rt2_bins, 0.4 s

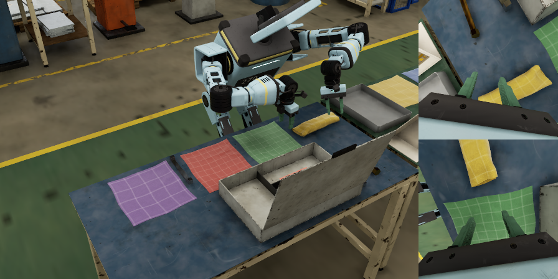R 441 -71 95, 0 9 -100, 100 0 0, 60. L 529 148 131, 35 1 -94, -68 -69 -26, 47. Base. Camera 1689 -1237 1272, -68 41 -61, 52 85 -1

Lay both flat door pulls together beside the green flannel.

0 128 128 128 128 128 128 117 128 128 128 128 128 128 146 132 75 128
